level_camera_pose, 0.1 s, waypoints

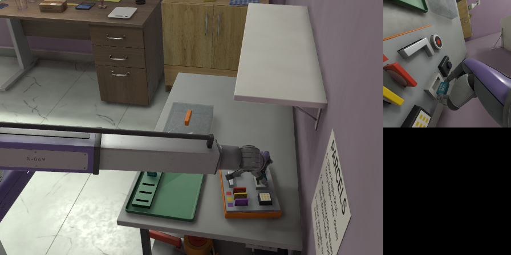R 252 930 973, 49 87 2, -3 0 100, 12, tips 15 20 122, 16 62 122, 7 33 70, -8 28 64, -16 31 56. Base. Camera 997, 0 59 80, 100 0 0
R563733493549587502497500600012t500500500i500500500m500500500r500500500l500500500 B500500500

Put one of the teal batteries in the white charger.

R563734493550587502496500600000t503527491i505474490m500500501r500500499l501500501 B500499500
